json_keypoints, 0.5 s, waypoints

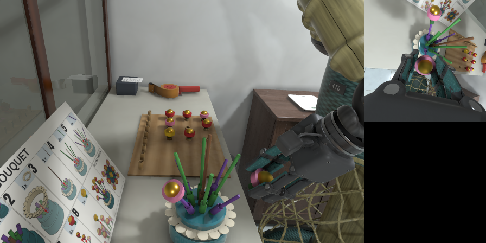R 552 284 1033, 32 -44 -84, -21 -90 39, 40. Base. Camera 778 611 1324, -18 -87 -45, -98 17 6
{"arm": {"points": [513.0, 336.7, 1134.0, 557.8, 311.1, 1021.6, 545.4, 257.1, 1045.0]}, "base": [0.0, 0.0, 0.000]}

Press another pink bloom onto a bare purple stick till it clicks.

{"arm": {"points": [518.7, 328.5, 1121.2, 562.8, 299.3, 1010.6, 552.4, 253.9, 1029.9]}}
